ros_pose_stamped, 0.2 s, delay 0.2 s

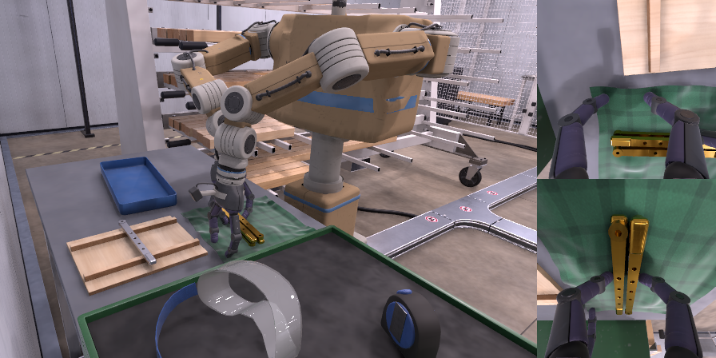R 375 10 17, 8 33 -94, -97 23 0, 36, tips 0 -27 145, 0 25 146. L 477 89 16, 14 -2 -99, -17 -99 0, 50, tips 0 33 146, 0 -33 147. Base. Camera 904 653 459, -66 -66 -37, -72 69 5
right_pose: {position: {x: 0.3751, y: 0.0096, z: 0.0167}, orientation: {x: -0.612, y: 0.772, z: 0.108, w: 0.135}}
right_gripper: {position: 0.0358}
right_thumb: {thumb_x: 0.0000, thumb_y: -0.0273, thumb_z: 0.1454}
right_index: {index_x: 0.0000, index_y: 0.0250, index_z: 0.1457}
left_pose: {position: {x: 0.4773, y: 0.0888, z: 0.0162}, orientation: {x: 0.994, y: -0.084, z: 0.070, w: 0.005}}
left_gripper: {position: 0.0503}
left_thumb: {thumb_x: 0.0000, thumb_y: 0.0334, thumb_z: 0.1463}
left_index: {index_x: 0.0000, index_y: -0.0335, index_z: 0.1466}
base: {forward: 0.0000, left: 0.0000, turn_left: 0.000}

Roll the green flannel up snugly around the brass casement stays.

right_pose: {position: {x: 0.3717, y: 0.0102, z: 0.0169}, orientation: {x: -0.612, y: 0.772, z: 0.109, w: 0.135}}
right_gripper: {position: 0.0163}
right_thumb: {thumb_x: 0.0000, thumb_y: -0.0179, thumb_z: 0.1433}
right_index: {index_x: 0.0000, index_y: 0.0119, index_z: 0.1425}
left_pose: {position: {x: 0.4774, y: 0.0892, z: 0.0137}, orientation: {x: 0.994, y: -0.084, z: 0.070, w: 0.005}}
left_gripper: {position: 0.0507}
left_thumb: {thumb_x: 0.0000, thumb_y: 0.0331, thumb_z: 0.1465}
left_index: {index_x: 0.0000, index_y: -0.0342, index_z: 0.1468}
base: {forward: 0.0000, left: 0.0000, turn_left: -0.001}
